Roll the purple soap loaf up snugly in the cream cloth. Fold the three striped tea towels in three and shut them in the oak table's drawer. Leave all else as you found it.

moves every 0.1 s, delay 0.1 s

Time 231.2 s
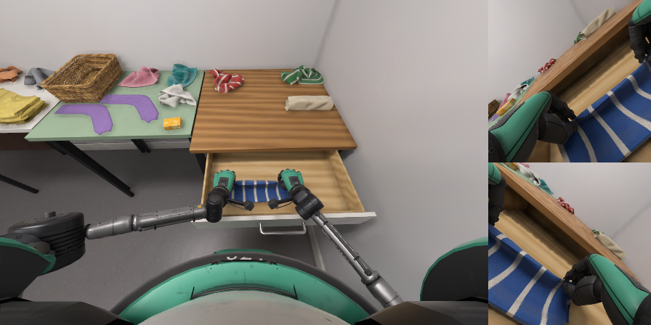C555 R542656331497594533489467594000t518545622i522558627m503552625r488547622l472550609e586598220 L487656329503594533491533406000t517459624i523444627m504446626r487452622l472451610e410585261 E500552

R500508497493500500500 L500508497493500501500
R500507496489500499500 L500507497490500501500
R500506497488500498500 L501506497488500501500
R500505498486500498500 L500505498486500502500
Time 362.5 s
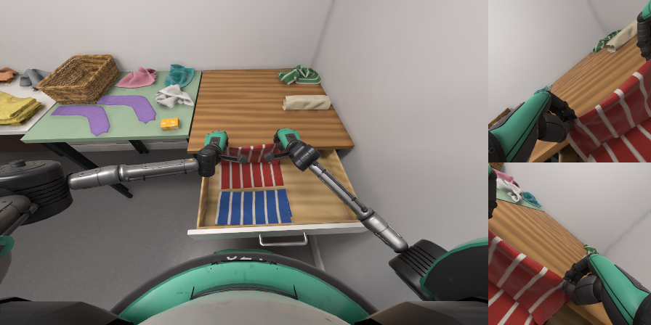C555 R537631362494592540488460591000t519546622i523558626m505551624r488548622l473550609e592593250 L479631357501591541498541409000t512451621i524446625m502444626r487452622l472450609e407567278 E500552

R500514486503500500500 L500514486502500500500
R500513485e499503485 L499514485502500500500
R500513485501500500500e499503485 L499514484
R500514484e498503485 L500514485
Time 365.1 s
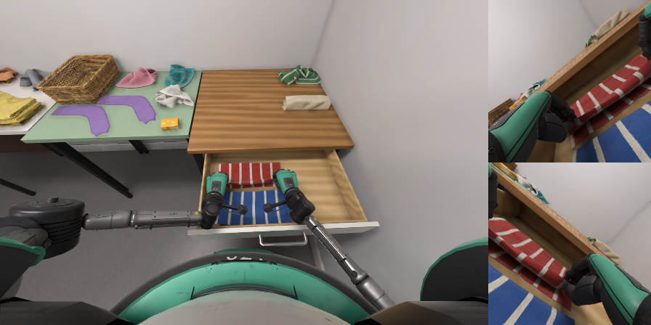C555 R537657335494589545487455588000t519546622i523558626m505551624r488548622l473550609e582599221 L480658330501589545498545411000t512451621i524446625m502444626r487452622l472450609e409581266 E500552

Rt496482503i498508499m499514501r500517500l499514500 Lt503520504i498488500m502490499r500484501l500482500
Rt497478503i499510499m500517502r501512500l500515500 Lt504524504i499486500m501490499r501488499l500487499
Rt498480503i499510500m500512501r501508499l501509499 Lt503522503i498487500m501491500r501492499l501493499
Rt500492501i500504501m500505501l501506500 Lt500509501i499495500m500496500r500494499l501496500
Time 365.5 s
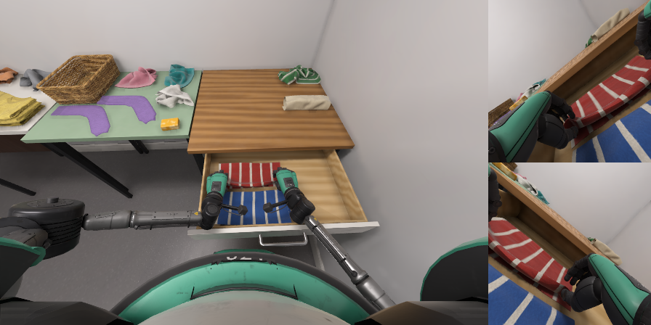C555 R537657335494589545487455588021t515530624i521565625m504565625r488564622l472566610e582599221 L480658330501589545498545411021t515470624i521435625m504434625r488437622l472434609e409581266 E500552

Rt500499500 Lt500501500m500499500r500496500l501497500
Ri500499500m500499500l500501500 Lt499498500i501502500
Lm500501500
Li500501500
R500500499
L500500499
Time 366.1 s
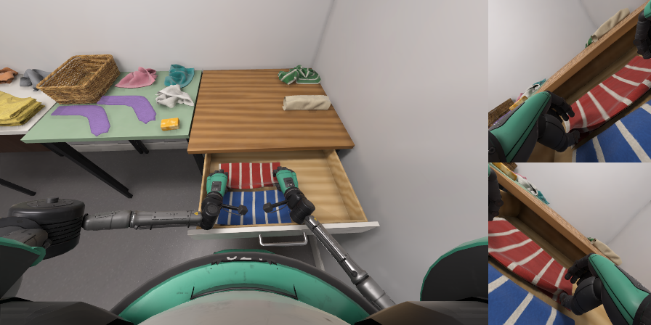C555 R537657335494589545487455588026t515526624i521567625m504568625r488568621l472570609e582599221 L480658330501589545498545411026t515474625i521433625m504432625r488432622l473430609e409581266 E500552

hold
hold
R500500499
L500500499
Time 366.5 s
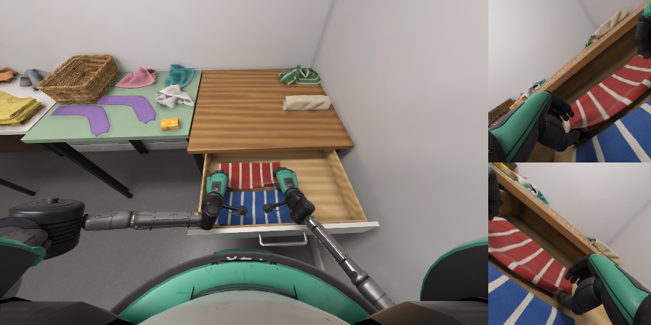C555 R537657335494589545487455588026t515526624i521567625m504568625r488568621l472570609e582599221 L480658330501589545498545411026t515474625i521433625m504433625r488432622l473430609e409581266 E500552

R500499495 L500500495
R500498491 L500499491
R500498488 L500498488
R500498488 L499497488
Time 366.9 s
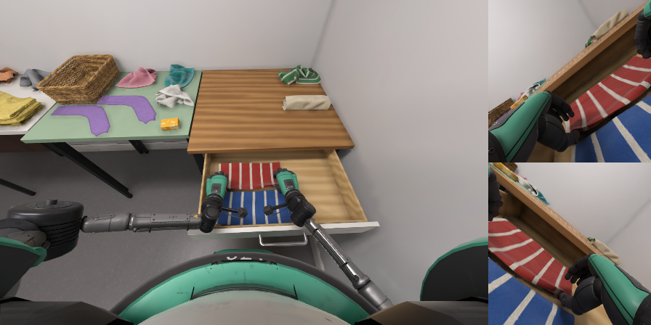C555 R538657332494589545487455588026t515526624i521567625m504568625r488568621l472570609e582599219 L480658327501589545498545411026t515474625i521433625m504433625r488432622l473430609e409581265 E500552

R500494489499500500500 L500494489499500500500
R500490490498500500500 L500490490498500500500e493495500
R500485492496500500500 L500485492496500500500e492492502
R500483494494500500500 L500482494494500500500e490490503
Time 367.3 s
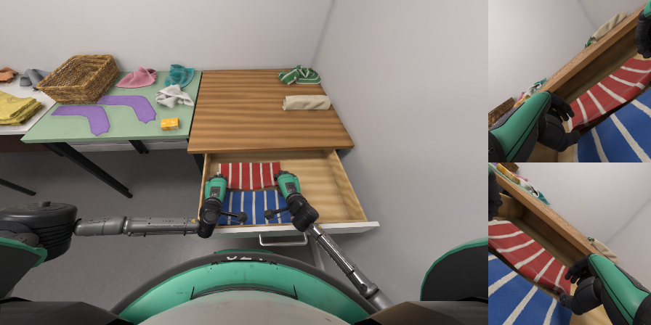C555 R538654328494590543487456589026t515526624i521567625m504568625r488568621l472570609e585597215 L480654323501590543498543410026t515474625i521433625m504433625r488432622l473430609e407580264 E500552

R500478498491500499500 L500478498491500500500e490487504
R499476500488500498500 L500476500488500501500e490485506
R499478501489500498500 L500478502489500501500e492486506
R499485500492500499500 L500484501492500500500e495490505
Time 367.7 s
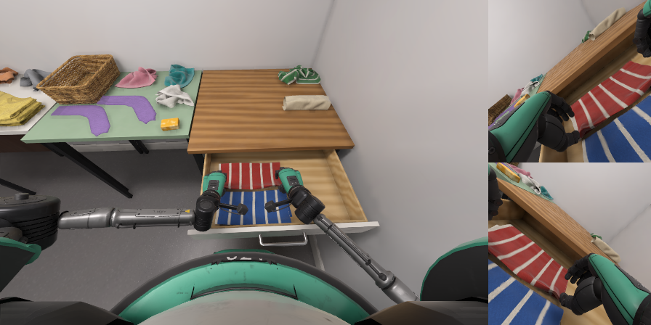C555 R538645327496595531487469594026t515526624i521567625m504568625r488568621l472570609e594594221 L480646321500595531498531405026t515474625i521433625m504433625r488432622l473430609e402575266 E500552

R500492500496500500500 L500492500496500500500
L500496500
R500499500499500500500
hold
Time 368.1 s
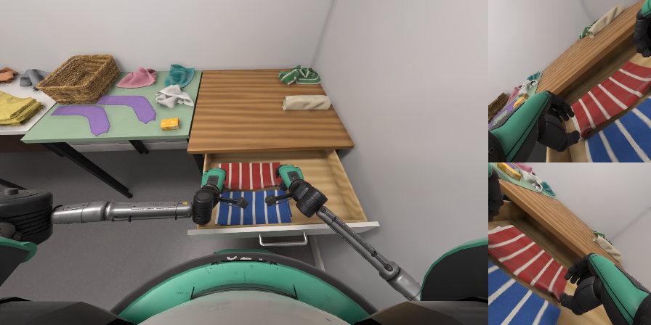C555 R538643326496597526487474596026t515526624i521567625m504568625r488568621l472570609e597593225 L480643321500597526498526403026t515474625i521433625m504433625r488432622l473430609e401572267 E500552

hold
R501495502 L501496497499501500500t500502500i500497500m500497500r500497500l500497500
R502489503499499500500 L502492492497501500500t500508500i500492500m500492500r500491500l500491500
R503482505497499500500 L503486487495502500500t500513500i500486500m500486500r500488500l500489500
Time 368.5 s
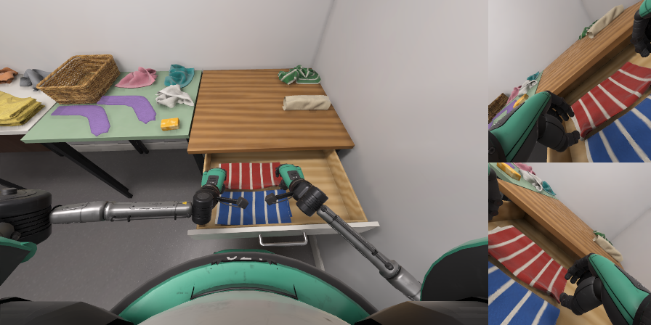C555 R538641327496597525487475596026t515526624i521567625m504568625r488568621l472570609e598592226 L480642321501597525497525403029t515475625i521431625m504431625r488431622l473429609e401572267 E500552

R504477506496499499500 L504483484494502500500t500517500i500483500m500483500r500483500l500483500
R504475508497499499500 L505484481494502501500t500518500i500482500m500482500r500484500l500484498
R504476509497499500500 L506488479493501501500t500519500i500482500m500482500r500482500l500485496
R503476510 L507492477493501501500t500518499i500484500m500482500r500482500l500488494
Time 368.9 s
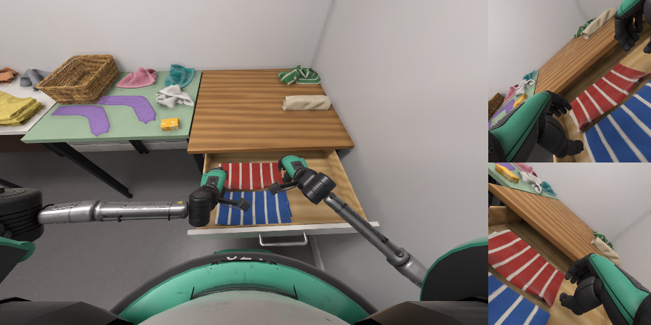C555 R539632329497598521485479597026t515526624i521567625m504568625r488568621l472570609e601591231 L482636313501599517495517402068t515494625i521411625m504411625r488411622l473410609e399570266 E500552

R503477511498500500500 L507495476492501501500t500513499i500491500e502501503
R503477512498500499500 L507496475492500500500i500494499r500492500l499491496e503501503
R504477512 L507497475493500500500
R504477511499500500500 L506500474495500500500
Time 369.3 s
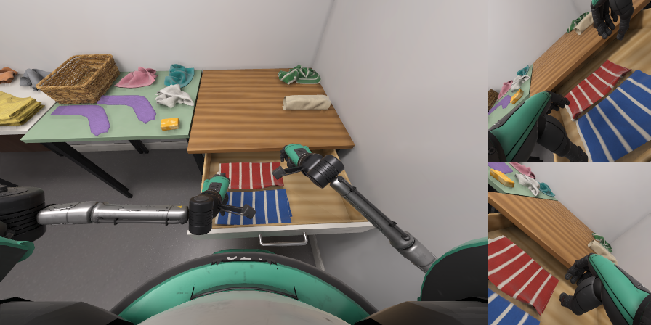C555 R540623334497598518485482597026t515526624i521567625m504568625r488568621l472570609e602589237 L485633303501600507495507400096t515510624i521397625m504396625r488395622l473400605e399571267 E500552

R504478510 L503504474496500501500
R503478511e504495516 L502507474497500501500
R503478511e503494516 L502508476498500500500
R504477511 L502511479498500500500
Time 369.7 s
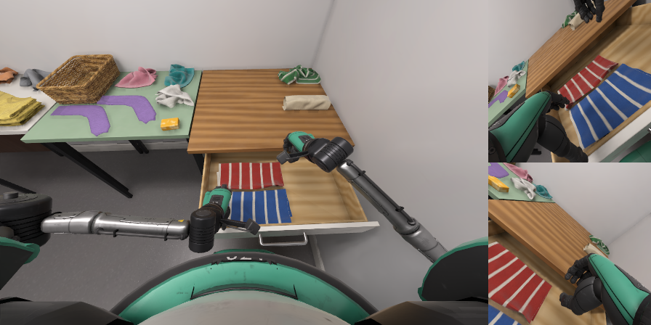C555 R542614338497598517485483597026t515526624i521567625m504568625r488568621l472570609e603588243 L487635292500600501494501400096t515510623i521396625m504396625r488395622l472398604e400573265 E500552

R504476510 L502514485
R503480508 L501514490
R501486505 L501511494
R501492503 L500506497
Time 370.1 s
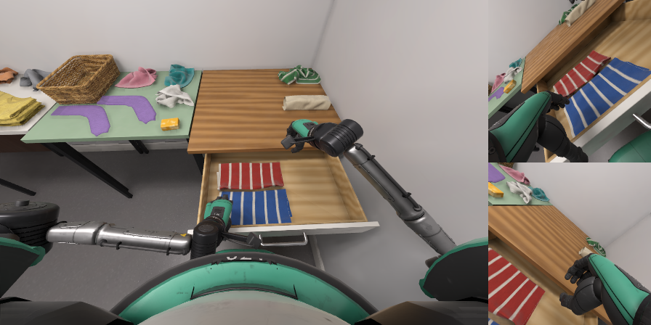C555 R543605342497598517485483597026t515526624i521567625m504568625r488568621l472570609e604586249 L487640287500600500494500400096t515510623i521396625m504396625r488395622l472398604e402576263 E500552

hold
hold
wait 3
L500499501
hold
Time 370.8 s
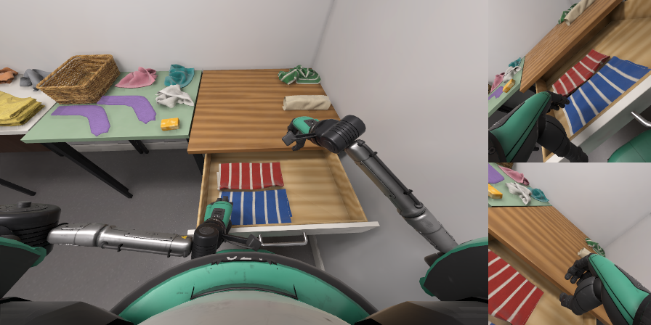C555 R543604343497598517485483597026t515526624i521567625m504568625r488568621l472570609e603586250 L487641286500600500494500400096t515510623i521396625m504396625r488395622l472398604e402577262 E500552

hold
hold
L500505500e501500502
L500511500e502501502
L500515504503500500500
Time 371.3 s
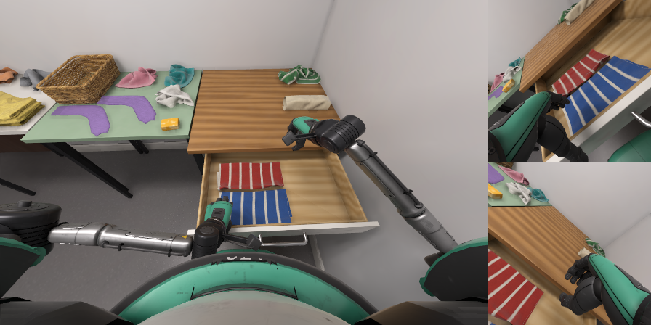C555 R543604343497598517485483597026t515526624i521567625m504568625r488568621l472570609e603586250 L487643286500600500494500400096t515510623i521396625m504396625r488395622l472398604e402577263 E500552

L500514510506500499500
L500507516510500499500
L499499520513500499500
L498495525515499499500
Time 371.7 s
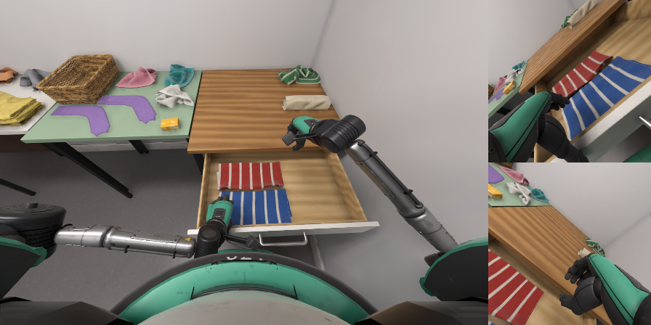C555 R543604343497598517485482597026t515526624i521567625m504568625r488568621l472570609e603586250 L488647291501600510494510401096t515518621i521396625m504396625r488395622l472398604e403578263 E500552

L497494530516498499500t500488504
L497495532516498499500t500485505e503499505
L497495531515499499500t500483506
L497495531515499499500t500482506
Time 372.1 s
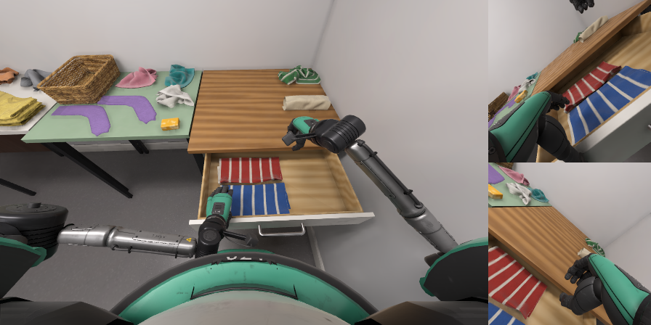C555 R543604343497598517485482597026t515526624i521567625m504568625r488568621l472570609e604586251 L487644301502596529496529404096t515520620i521396625m504396625r488395622l472398604e404579263 E500552

L497495531515498499500t500480506
L497496531515498500500t501478507
L497496531515498500500t501477507
L498496531514498499500t501478506
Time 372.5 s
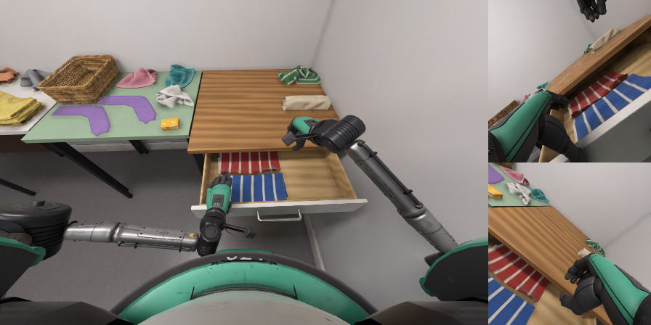C555 R543604343497598517485482597026t515526624i521567625m504568625r488568621l472570609e604586251 L486642312501589546497546411096t514516621i521396625m504396625r488395622l472398604e405579264 E500552

L498496532513498499500t502478506e508501508
L498496532511497500500e509500510
L498496532510497500500t502479505
L498496532509497500500t503479505
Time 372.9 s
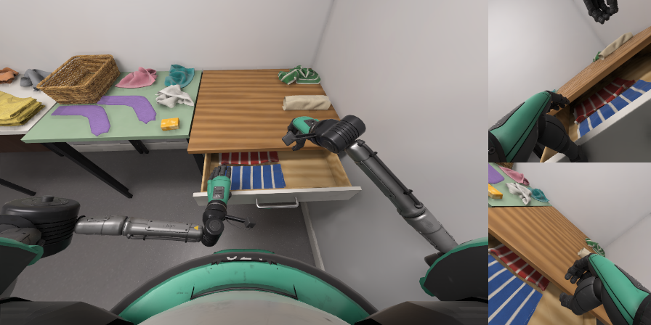C555 R543604343497598517485482597026t515526624i521567625m504568625r488568621l472570609e604586250 L485640322500582558499558418096t514512623i521396625m504396625r488395622l472398604e407579267 E500552

L498496533508498499500
L498497533
L498497533503499500500t504479504
L499497534502498500500e508496512
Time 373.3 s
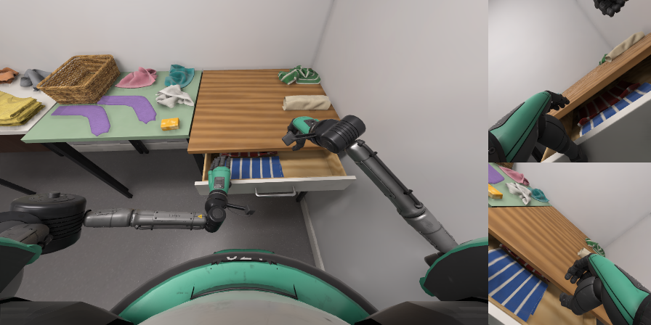C555 R543604343497598517485482597026t515526624i521567625m504568625r488568621l472570609e604586250 L484640333499578563501563422096t514511623i521396625m504396625r488395622l472398604e410579269 E500552

L499497534
L499497534
L499496532
L500496528t505480504
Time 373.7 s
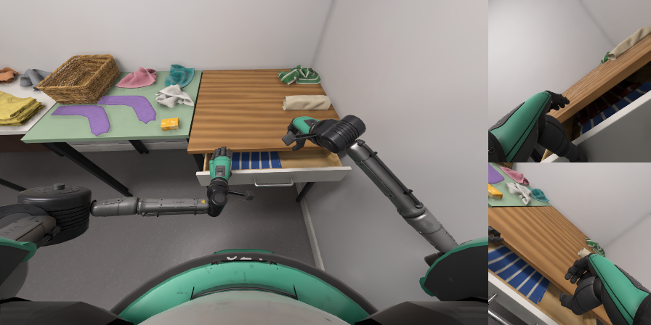C555 R543604343497598517485482597026t515526624i521567625m504568625r488568621l472570609e603586250 L483640344498578563501563422096t514510623i521396625m504396625r488395622l472398604e412578272 E500552

L500497522
L500496514
Lt505481504
L501496506502499499500t505482504
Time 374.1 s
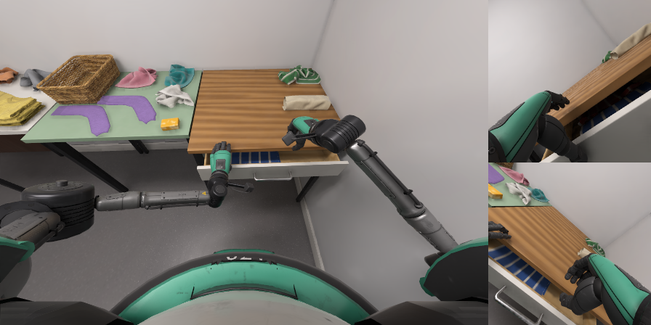C555 R543604343497598517485482597026t515526624i521567625m504568625r488568621l472570609e604586250 L483640350498578563501563422096t514509624i521396625m504396625r488395622l472398604e414578274 E500552

hold
hold
L500497508t506481504
L500497513
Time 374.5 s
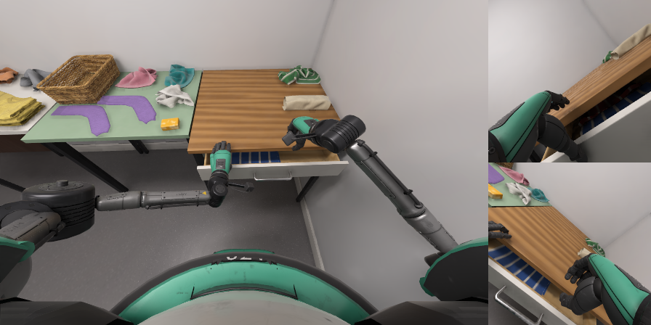C555 R543604343497598517485482597026t515526624i521567625m504568625r488568621l472570609e604586250 L483640350498578563502563422096t514510623i521396625m504396625r488395622l472398604e414578274 E500552

L500497519t506481504e506497508
L501496522
L501496524502499500500t506480504
R500500501 L500496525
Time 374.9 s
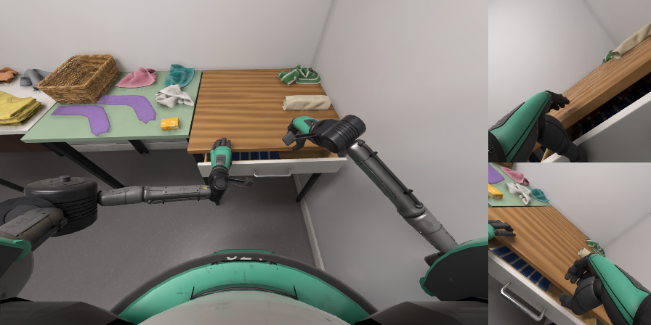C555 R543604343497598517485482597026t515526624i521567625m504568625r488568621l472570609e604586250 L482640355498578563502563422096t514511623i521396625m504396625r488395622l472398604e415577276 E500552

L500496524
L501496523t507480504
L501495520t507480504
L501495517
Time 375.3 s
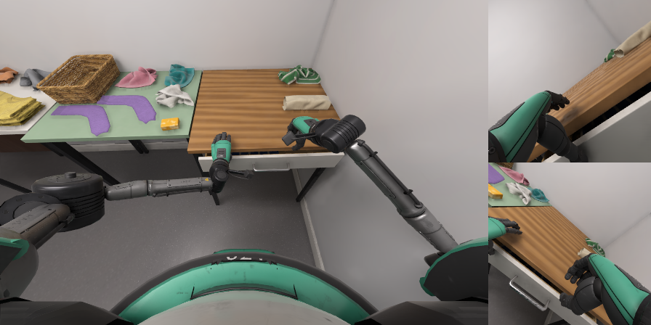C555 R543604343497598517485482597026t515526624i521567625m504568625r488568621l472570609e604586250 L482640363497578563502563422096t514511623i521396625m504396625r488395622l472398604e418576278 E500552

hold
Lt506479504
L501497505
hold
L501496504
L501493499
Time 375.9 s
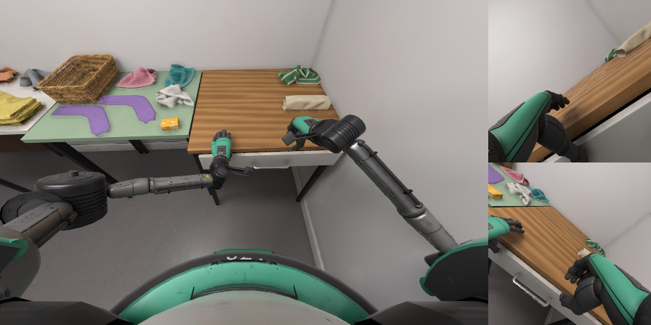C555 R543604343497598517485482597026t515526624i521567625m504568625r488568621l472570609e604586250 L482639365498577563502563423096t515510624i521396625m504396625r488395622l472398604e419576279 E500552

L501488493e493495500
L499479489499500499500e486489500
L498471488496501500500t501488502e479484500
L495467488492503500500t499496501
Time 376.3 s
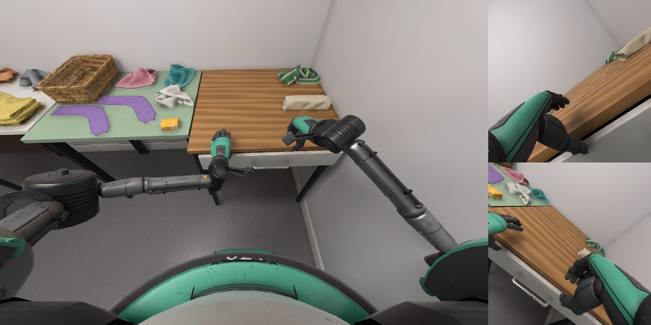C555 R543604343497598517485483597026t515526624i521567625m504568625r488568621l472570609e603586250 L482634361498578562502562422083t521494627i521396625m504396625r488395622l472398604e416575279 E500552

L494467488489504500500t496513498
L491467489487506501500t495517497
L491467490486507501500t496515496
L491467491486507501500e477468499
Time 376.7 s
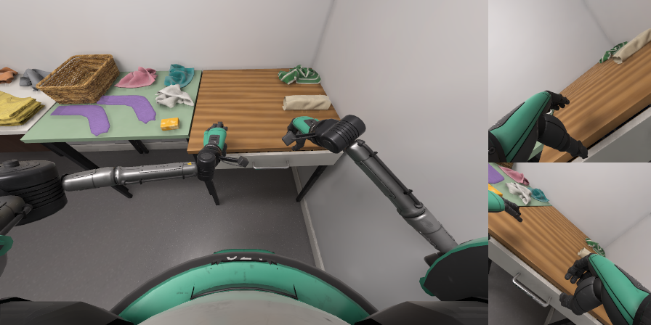C555 R543604343497598517485483597026t515526624i521567625m504568625r488568621l472570609e603586250 L479621356502587549496549413093t517505625i521396625m504396625r488395622l472398604e405566277 E500552

L492466491488506501500e481468500
L493466491489506502500
L495466492490505502500
L496471494492504501500
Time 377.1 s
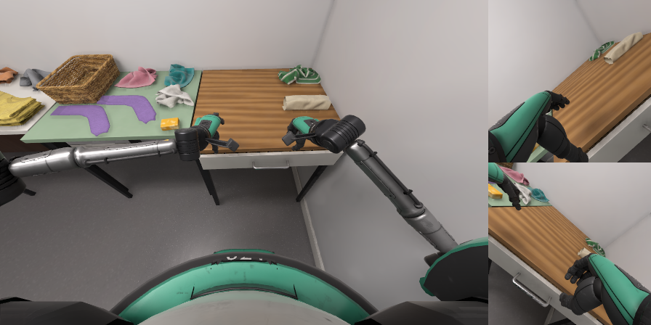C555 R543604343497598517485483597026t515526624i521567625m504568625r488568621l472570609e603586250 L477607352504594534488534407096t515510623i521396625m504396625r488395622l472398604e397553277 E500552

L497480496494503501500
L498489498
hold
hold
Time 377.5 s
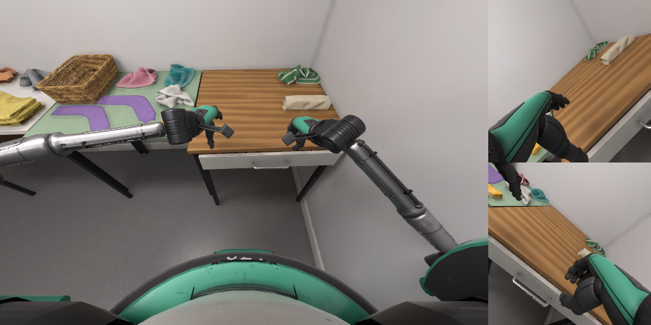C555 R543604343497598517485483597026t515526624i521567625m504568625r488568621l472570609e603586250 L475600350504596527484527405096t515510623i521396625m504396625r488395622l472398604e394547276 E500552

hold
B501500500
B506500500
B512500500
B519500500
